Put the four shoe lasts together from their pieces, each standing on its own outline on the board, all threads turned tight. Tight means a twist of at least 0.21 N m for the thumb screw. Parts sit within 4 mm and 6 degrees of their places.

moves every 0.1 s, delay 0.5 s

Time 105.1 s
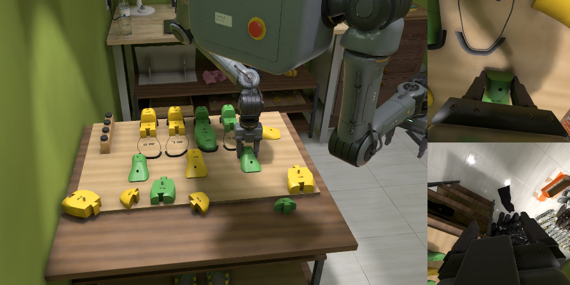C533 R653684515500600500572500430094e585637455 L532717556499600500600501503052e479608599

L463486545500501500500
L462486545
L462486545500501500500
L463487545
L467491540
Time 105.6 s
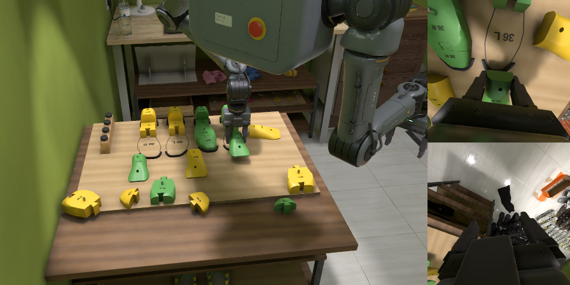C533 R653684515500600500572500430094e585637455 L518707573500600500600500502052e462591606

L473497533
L483508520
L493516508500501500500
L499513501
hold
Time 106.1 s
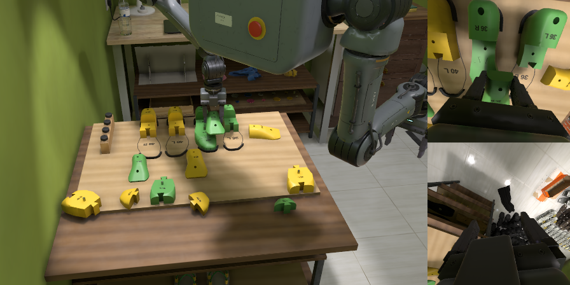C533 R653684515500600500572500430094e585637455 L498700598499600500600501501052e446574605

hold
hold
hold
hold
hold
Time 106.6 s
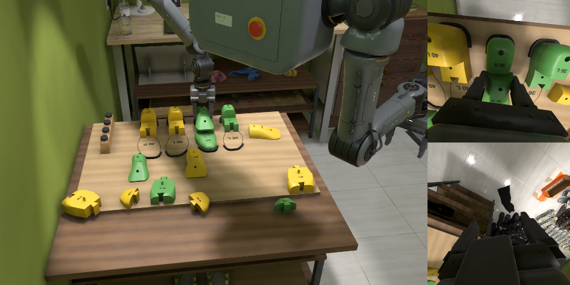C533 R653684514500600500572500430094e585637455 L492704605500600500600500500052e446574605

L499501501499499500500
L498503501
L498505501
L499507500
L500508500
L500509500
hold
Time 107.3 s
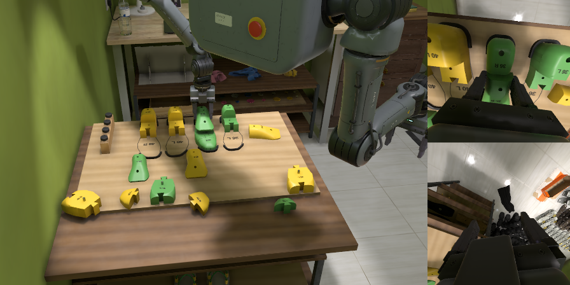C533 R653684515500600500572500430094e585637455 L492704606499600499600501501052e446574605

hold
L500501500
hold
L500501500500500500510
L500501500500500500505
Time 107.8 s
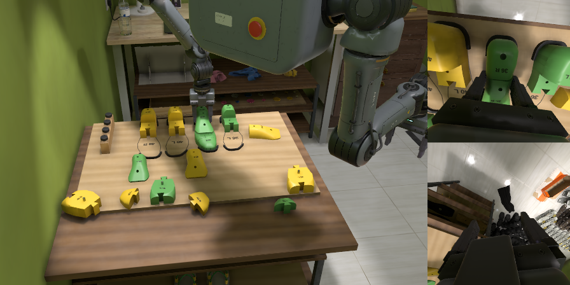C533 R653684515500600500572500430094e585637455 L491708606499600499600501501052e448577605

hold
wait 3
L500498500
L500488500
L500477498
L496470489
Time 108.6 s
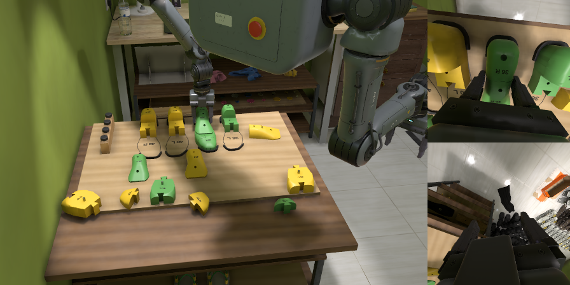C533 R653684515500600500572500430094e585637455 L491709606499600499600501501057e448577605

L493470476
L488482461500499500500
L485497449
L483504443
L483505442
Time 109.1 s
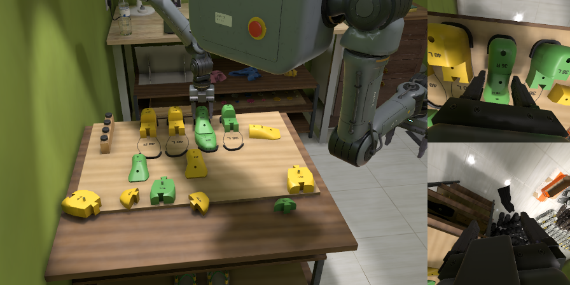C533 R653684515500600500572500430094e585637455 L490700604500600499600501501057e443571604

L483505443
L483505442500499500500
L483505442e501516496
L482504442
L484504443501500499500
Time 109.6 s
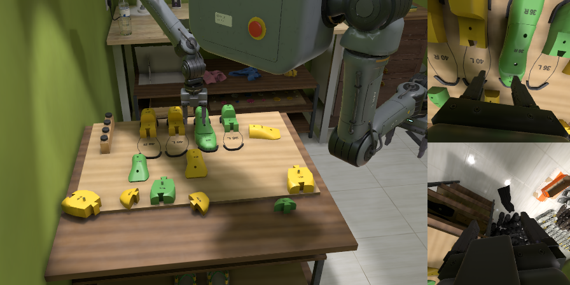C533 R653684515500600500572500430094e585637455 L483696580499600499600501502057e438567601

L483505442500499499500
L483505443
L483505444
L483505443501499500500
L484504445e499540460
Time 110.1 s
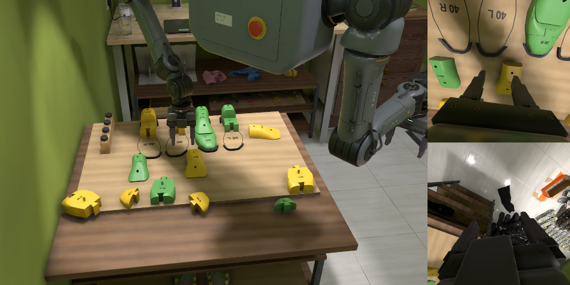C533 R653684515500600500572500430094e585636455 L473699548499600499600501503057e437575598

L486504452
L488503463
L494505478
L498506489
L499504497
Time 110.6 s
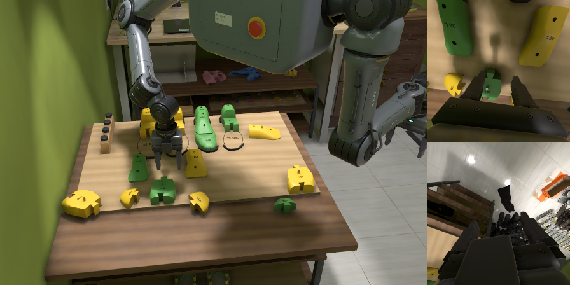C533 R653684515500600500572500430094e585636455 L463702516500600499600500504057e438597585

hold
hold
hold
hold
hold
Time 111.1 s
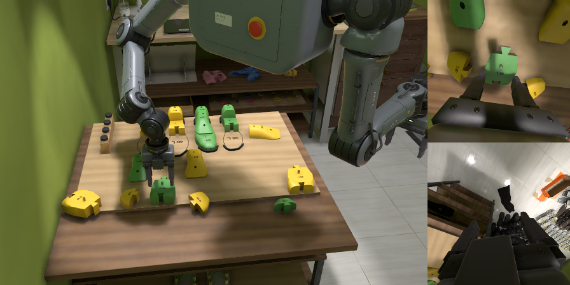C533 R653684515500600500572500430094e585637455 L459704501500600500600500504057e438608571

hold
L500500500500500500536
hold
hold
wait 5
L501507500
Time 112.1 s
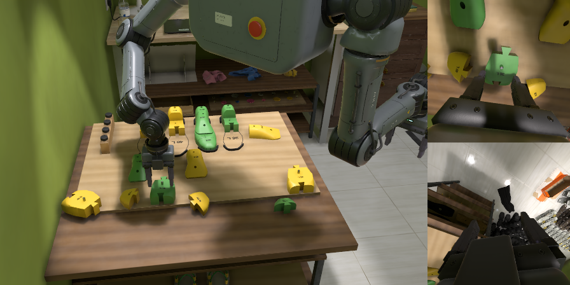C533 R653684515500600500572500430094e585637455 L458704502500600500600500504057e438608571

L503519500
L504527500
L502528500
L499520500
L499509500
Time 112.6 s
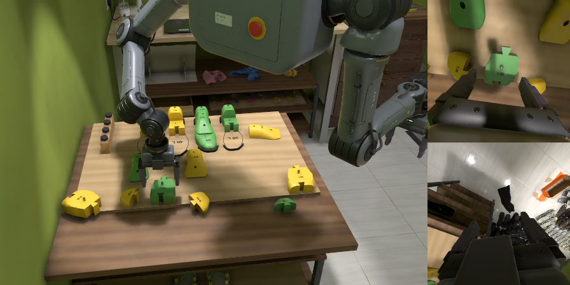C533 R653684515500600500572500430094e585637455 L458704502500600500600500504093e438609570

hold
hold
L500499500500500500460
L500499500500500500460
L500500500500500500460
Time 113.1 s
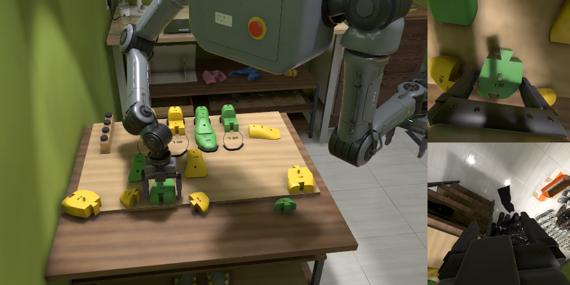C533 R653684515500600500572500430094e585637455 L459716502500600500600500504093e441612569

hold
L500500500500500500460
L500500500500500500490
L500500500500500500490
L500500500500500500490
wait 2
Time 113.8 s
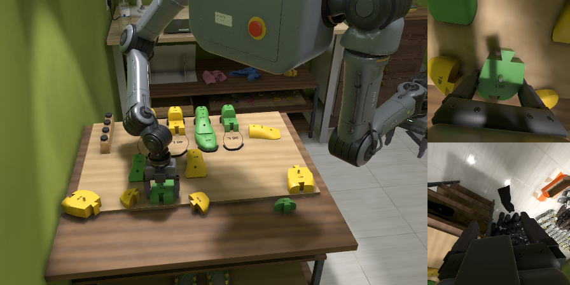C533 R653684515500600500572500430094e585637455 L459717502500600500600500504080e441612569

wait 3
L501488501
L504475504
L511468517e497486518
L520468530e498481527
L529479542
L534492548
L536499550500501499500
L536500550
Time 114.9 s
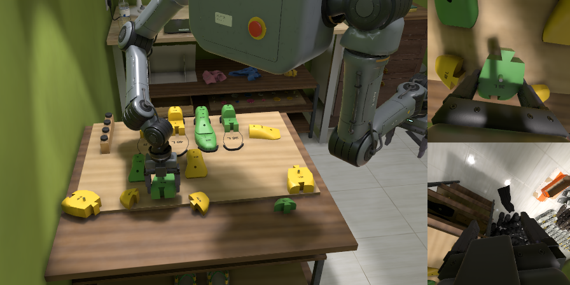C533 R652684514500600500572500430094e585636455 L462708505500600500600500504079e439608573

L536500550
L536500550
L535500551499501500500
L534500551
L534500550500501501500e519499516
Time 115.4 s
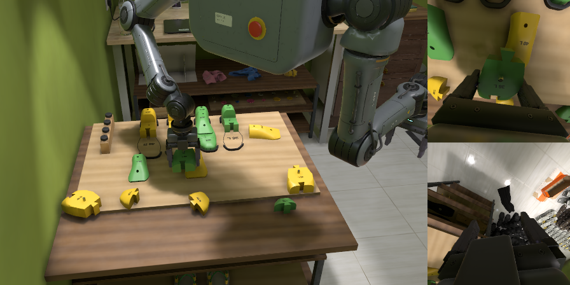C533 R653684515500600500572500430094e585637455 L480702530500600500600500503079e440594590

L535500549
L535501550500501500500
L533501549
L531500545
L527500538
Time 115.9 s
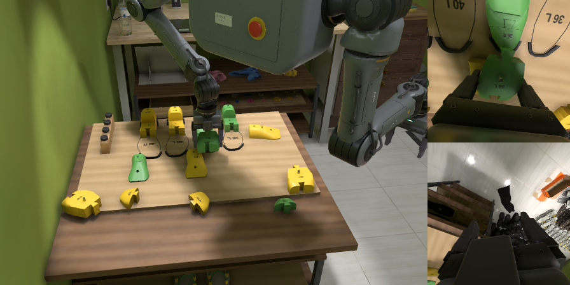C533 R652684515500600500572500430094e585637455 L500702558501600500600499502079e447589599

L518506525
L509512513
L503509504501501500500
hold
hold
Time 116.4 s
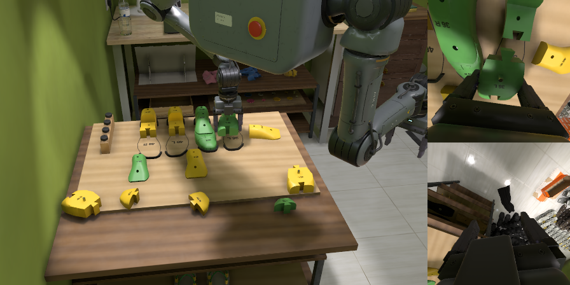C533 R653684515500600500572500430094e585637455 L517703581501600499600499502079e456591603

hold
hold
hold
hold
hold
L498501502499500500500
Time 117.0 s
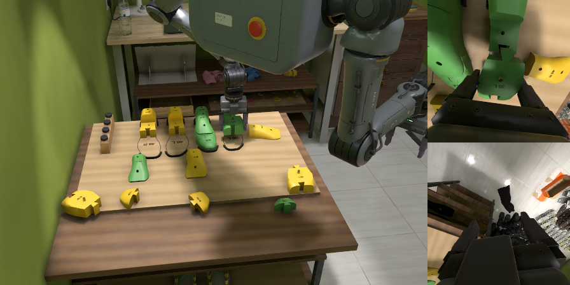C533 R653684515500600500572500430094e585637455 L521706586501600500600499501079e460593604

L497502503
L498502502
L499502501
L500502500
L500502500
L501502500
L501501500
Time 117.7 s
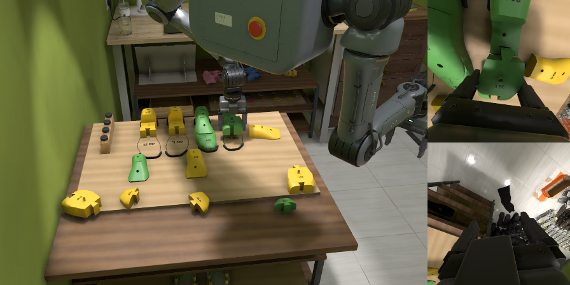C533 R653684515500600500572500430094e585637455 L520707587501600499600499501079e460593604

L500500500
hold
hold
hold
L502506501500499500500
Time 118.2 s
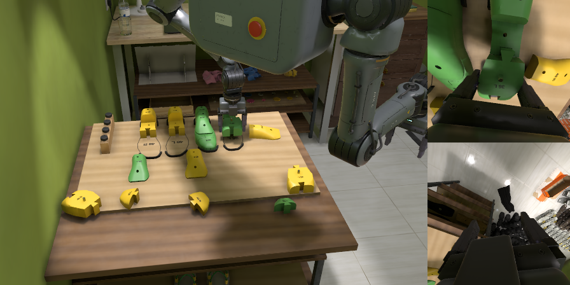C533 R653684515500600500572500430094e585637455 L520708587501600499600499501079e460594604

L503512501500498500500
L503514500500498500500
L501513501
L500511500500499500500
L500509500
L500506500
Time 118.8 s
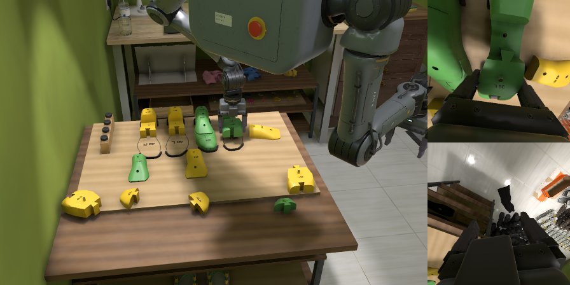C533 R653684515500600500572500430094e585637455 L520710587501600499600499502079e461594604

hold
hold
hold
L500501500500500500510
L500501500500500500508
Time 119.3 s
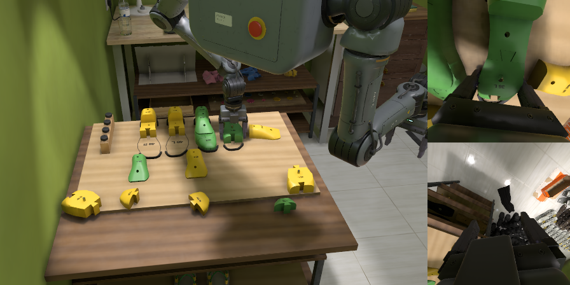C533 R653684515500600500572500430094e585637455 L521717587500600499600500504080e463598602

hold
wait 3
L500494500
L500483500e496489506
L502473495500505499500
L505467486500514500500
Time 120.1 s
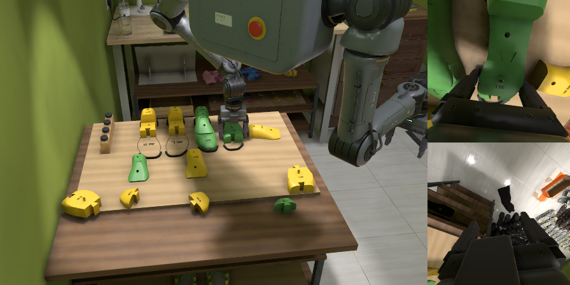C533 R653684515500600500572500430094e585637455 L521717587500600499600500504089e463599602

L510473471500526500500
L516487458500538500500
L519498448500546500500
L520501445500549500500
L520501445500550500500
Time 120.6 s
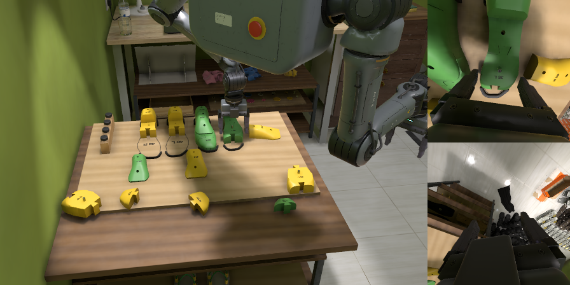C533 R653684515500600500572500430094e585637455 L521708586501600499600499498087e462595604

L520501446500550500500e548523492
L520501446500550500500
L521502446500550500500
L520502445500550500500
L520501445500550500500
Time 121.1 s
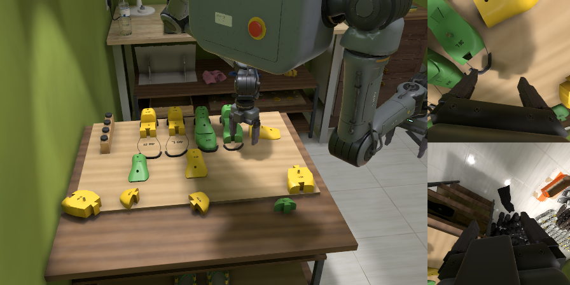C533 R653684515500600500572500430094e585637455 L530703560500600499568499427087e472601604

L520501446500549500500
L520501446500549500500
L520501445499549500500
L520501446499549500500
L518501452500544499500
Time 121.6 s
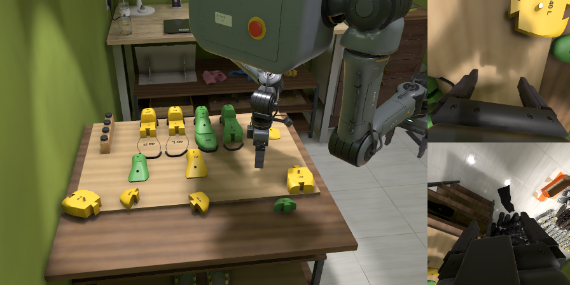C533 R653684515500600500572500430094e585637455 L541704530499600500478499402087e501613595

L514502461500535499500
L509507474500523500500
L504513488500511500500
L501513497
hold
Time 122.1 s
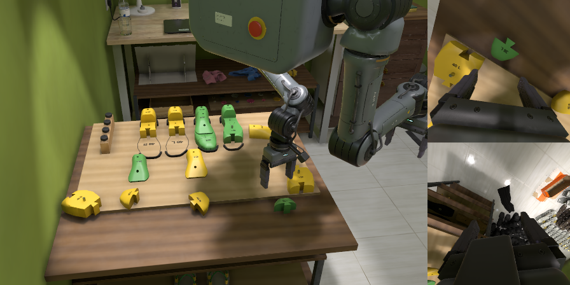C533 R653684515500600500572500430094e585637455 L552705500500600500408500460087e532617573

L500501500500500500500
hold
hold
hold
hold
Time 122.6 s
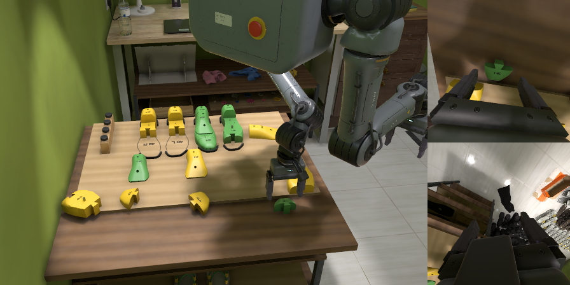C533 R653684515500600500572500430094e585637455 L555710491500600500401500489087e541617560

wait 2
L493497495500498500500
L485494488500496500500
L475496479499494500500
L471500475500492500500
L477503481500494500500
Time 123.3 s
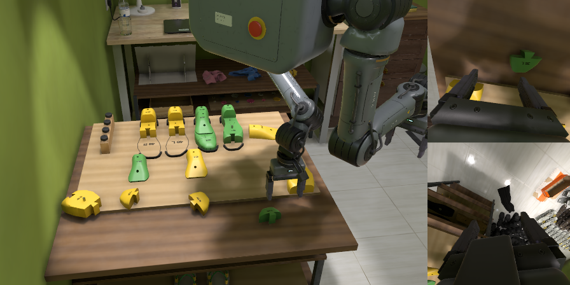C533 R653684515500600500572500430094e585637455 L555710491500600500401500489087e542617560

L487505489500497500500
L495504498
L499501499
hold
hold
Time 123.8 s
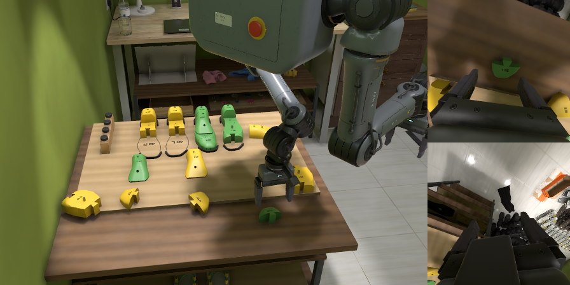C533 R652684515500600500572500430094e585637455 L544708482500600500402500479087e538621555

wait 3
L501510500e495503501
L501520500e490506500
L500522500e488507499
L499518499e493505499
L500511500e498502500
hold
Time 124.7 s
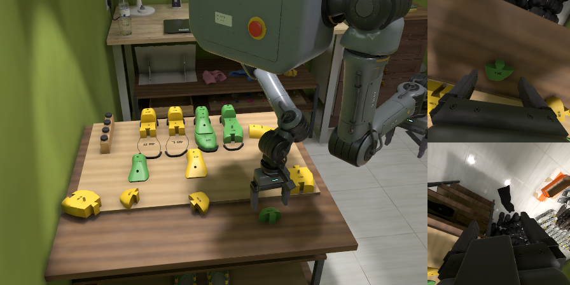C533 R653684515500600500572500430094e585637455 L542710480500600500403500477087e536622553

hold
hold
L500500500500500500460
L500500500500500500460
L500500500500500500460
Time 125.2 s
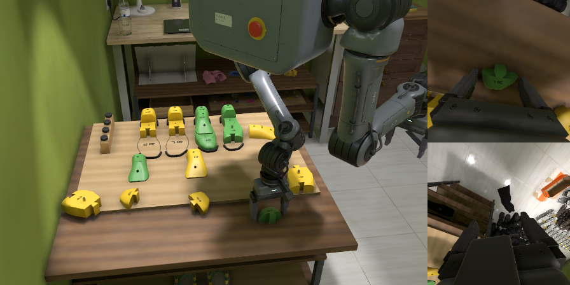C533 R653684515500600500572500430094e585637455 L542719480500600500403500477087e532625552

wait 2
L500500500500500500460
L500500500500500500490
L500500500500500500490
L500500500500500500490
hold
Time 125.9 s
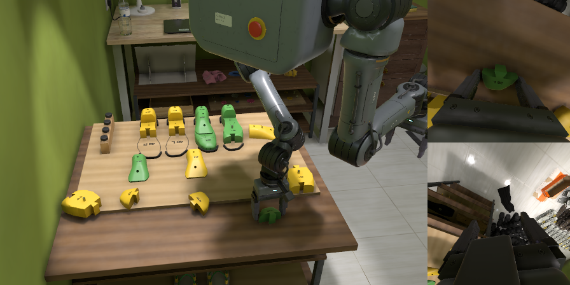C533 R653684515500600500572500430094e585637455 L542719480500600500403500477070e532625553

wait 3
L499489502500497500500
L498479507500493500500
L494479523500480500500
L491483539500465500500
L488489550500456500500
L487493554500451500500
L487495555500449500500e442494541
L487495555501450500500
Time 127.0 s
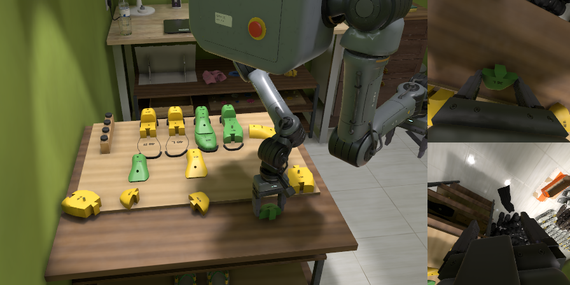C533 R653684514500600500572500430094e585637455 L542713482500600500405500468070e528626558

L487495555501450500500
L488495555500450500500
L488495555500450500500
L487495555500450500500
L488495555500450500500
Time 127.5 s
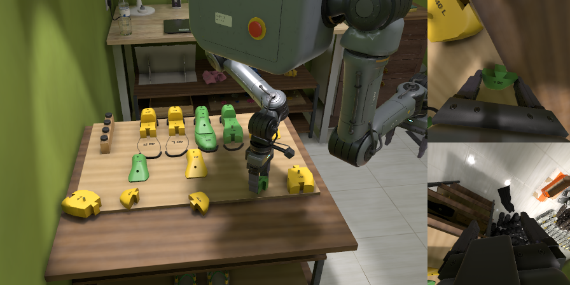C533 R653684515500600500572500430094e585637455 L536708508500600500455500411070e506625578

L488495555500450500500
L488494554501451500500
L487495553501452500500
L489496547500457500500
L491498539500465500500
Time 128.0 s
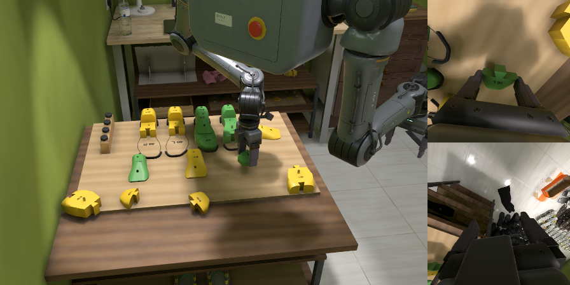C533 R653684515500600500572500430094e585637455 L529705541500600500557500418070e473612594

L495504524500477500500
L497510512500488500500
L499508504501495500500
L500503501
hold
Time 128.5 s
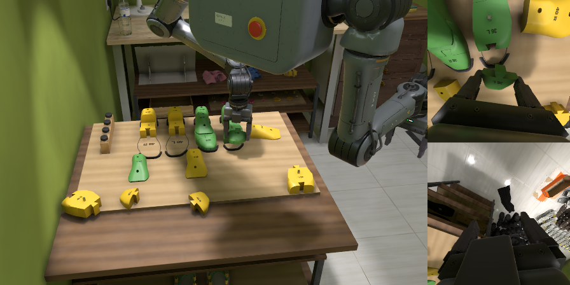C533 R652684515500600500572500430094e585637455 L523702570500600500600500491070e458600598

hold
hold
hold
hold
hold
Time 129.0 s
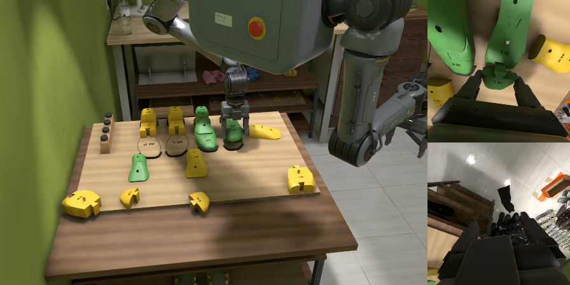C533 R653684515500600500572500430094e585637455 L521705575500600501600500509070e457600598

hold
L500501501499499500500
L500502502498499500500
L500502502
L500502501
L500503500
hold
L499503500
hold
L499503501
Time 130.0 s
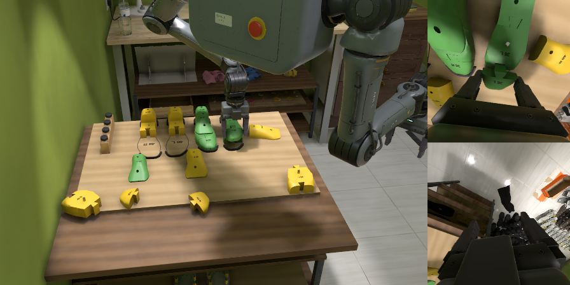C533 R653684515500600500572500430094e585637455 L521706575500600499600500509070e457600598

hold
hold
L499499501
L499496501
L500496501
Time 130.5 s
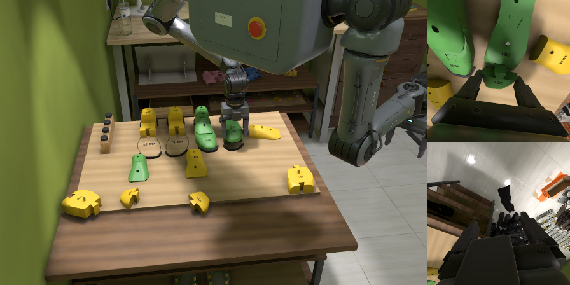C533 R653684515500600500572500430094e585637455 L521707575500600499600500509070e457601597

hold
hold
hold
hold
hold
hold
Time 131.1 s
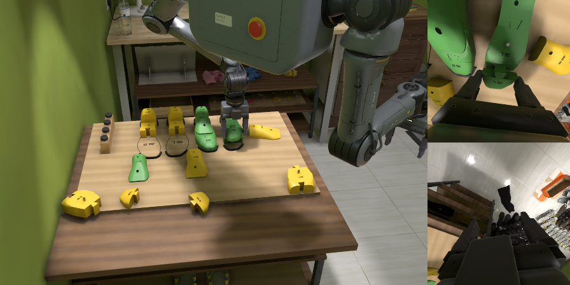C533 R653684515500600500572500430094e585637455 L521706576500600499600500509070e457600598

hold
L500499500497500500500
L500499500494500499500
L500500501
L499502500
L500503499499500500500
hold
L500501500
L500502500
hold
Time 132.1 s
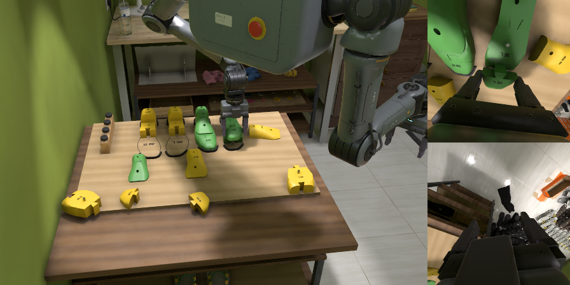C533 R653684515500600500572500430094e585637455 L521705576501600494600500509070e457599598

hold
hold
L500507500
L499513500500501500500
L500514500
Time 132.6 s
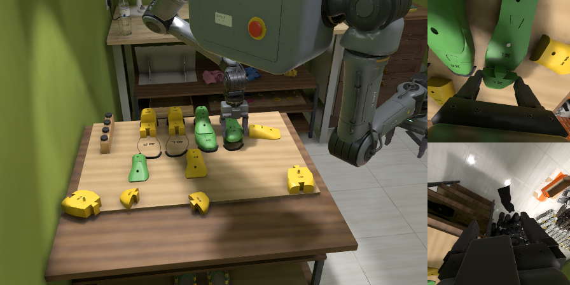C533 R653684515500600500572500430094e585637455 L521707575501600493600500509070e457600598

L500513501
L500512500
L499510500
L499505500
L500501500
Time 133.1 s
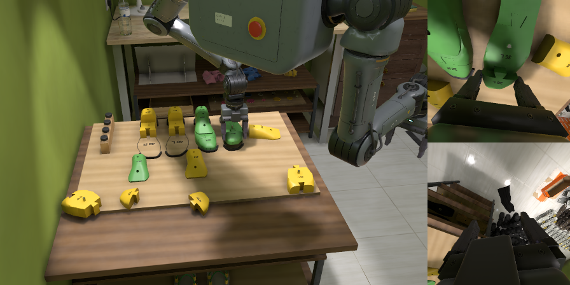C533 R653684515500600500572500430094e585637455 L521711575500600493600500508070e458601597

hold
hold
L500501500500500500510
L500501500500500500508
hold
hold
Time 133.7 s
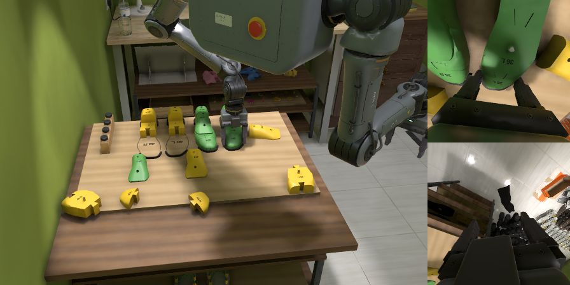C533 R653684515500600500572500430094e585637455 L521715576500600493600500509070e459603596

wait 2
L499493500
L497482500
L486475497501500500500
L468476491501499500500
L452483485
L445492481501499500500
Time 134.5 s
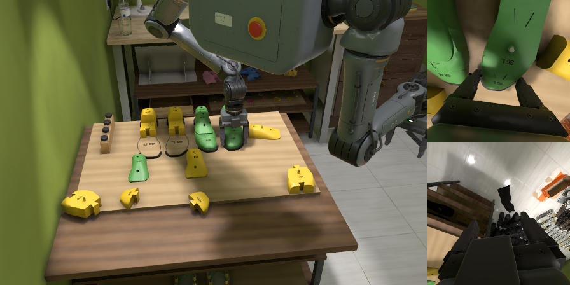C533 R653684515500600500572500430094e585637455 L521716576500600493600500509078e459604596

L443499479501498500500
L442501479501498500500
L442500480502499500500
L442500480502499500500
L443500479501498500500
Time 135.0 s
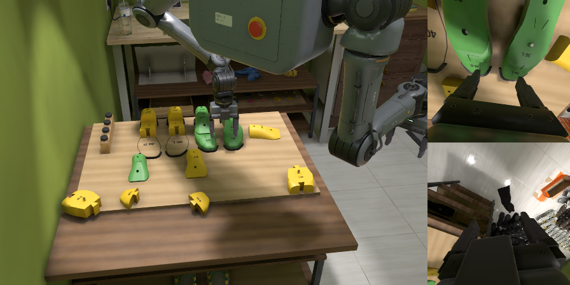C533 R652684515500600500572500430094e585637455 L505704571500600494600500510078e444589597

L443500480501498500500
L442501480
L442501480502499500500
L447500481502498500500
L454500484
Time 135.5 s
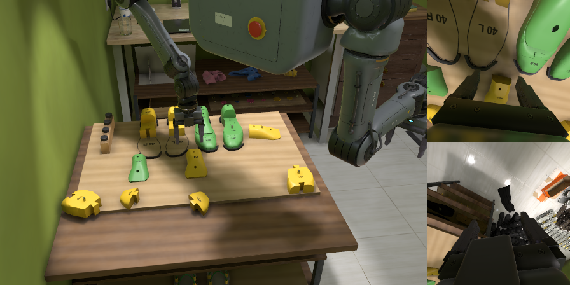C533 R653684515500600500572500430094e585637455 L476704561500600497599500512078e434576594

L466502489501499500500
L481504493
L492505496
hold
hold
